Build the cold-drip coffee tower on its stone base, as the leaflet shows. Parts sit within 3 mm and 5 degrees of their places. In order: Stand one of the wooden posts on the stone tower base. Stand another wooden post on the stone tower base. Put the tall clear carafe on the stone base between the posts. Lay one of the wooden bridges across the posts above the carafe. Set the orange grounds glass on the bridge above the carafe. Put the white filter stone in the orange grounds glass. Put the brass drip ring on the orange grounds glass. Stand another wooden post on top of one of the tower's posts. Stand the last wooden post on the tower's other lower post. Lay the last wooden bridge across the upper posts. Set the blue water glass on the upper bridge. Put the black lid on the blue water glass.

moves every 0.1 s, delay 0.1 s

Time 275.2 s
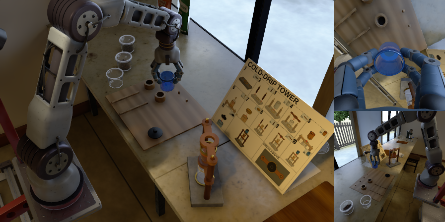C545 R499718514500600501600500500041t518471646i518528646m482528646r482472646e439617455

R518470453
R518471453
R519472452
R519472452
R519473451
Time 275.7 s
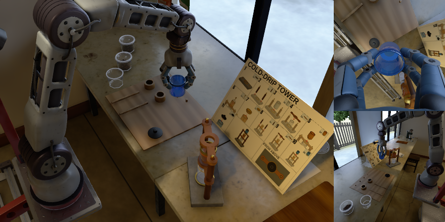C545 R507705492500600501600500500041t518471646i518528646m482528646r482472646e435611441

R519474451
R519475450
R519476450
R519478449
R520479449
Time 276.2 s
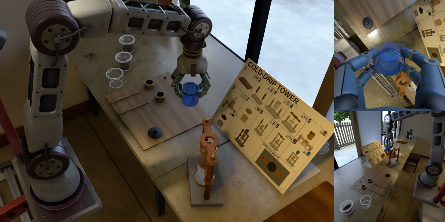C545 R517691464500600501600500500041t518471646i518528646m482528646r482472646e432609431

R520482448
R520485448
R520493448
R519501451
R514510464
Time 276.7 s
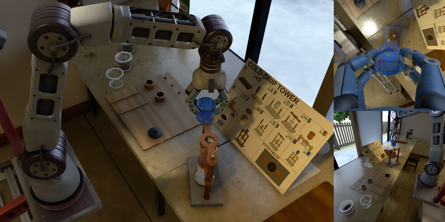C545 R527684437500600501600500500041t518471646i518528646m482528646r482472646e434609425

R507515480
R502513493
hold
hold
hold
R500506501
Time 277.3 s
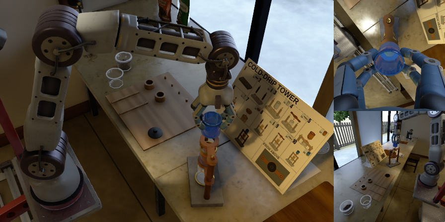C545 R529689429500600501600500500041t518471646i518528646m482528646r482472646e437610423

R500513501500500501500
R500517500
R500515500
R500514500
R500512500
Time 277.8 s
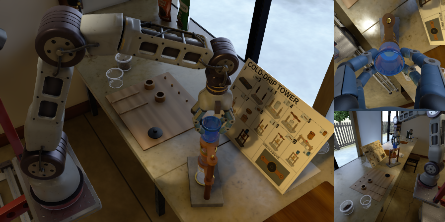C545 R529694429499600501600501500041t518471646i518528646m482528646r482472646e439611423

R500507500
hold
Ri500479494
hold
Rt500512497i500484496m500484496r500516496
R500501500t500504499i500494499m500494499r500506499
Rt500499500i500501500m500501500r500499500
hold
Rt500499500r500499500
Rt500499500i500501500m500501500
